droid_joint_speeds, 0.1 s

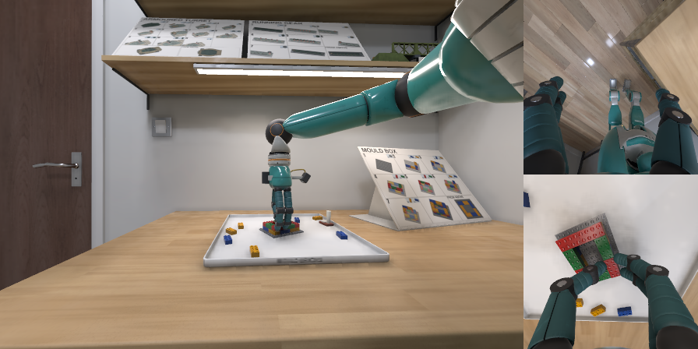R joints 86 103 -66 109 101 -79 -115, 443 -425 37, -1 0 -100, -81 59 1, 14, tips 0 -15 146, 12 12 147, -12 21 146. L joints 138 69 -85 103 -63 95 -26, 470 156 219, 0 0 -100, 0 -100 0, 126, tips 0 75 145, 12 -74 147, -12 -74 147. Torso joints 385. Base. Head -46 0. Camera 158 -65 161, 70 -72 0, -72 -70 0

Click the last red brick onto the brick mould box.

[0.00, 0.00, 0.00, 0.00, 0.00, 0.00, 0.00, 1.00, 0.000, 0.000, 0.000, 0.000, 0.000, 0.000, 0.000, 0.000, 0.000, 0.00, 0.00, 0.00, 0.00, 0.00, 0.00, 0.00, 0.00, 0.000, 0.000, 0.000, 0.000, 0.000, 0.000, 0.000, 0.000, 0.000, 0.000, 0.000, 0.000, 0.00, 0.00, 0.00]
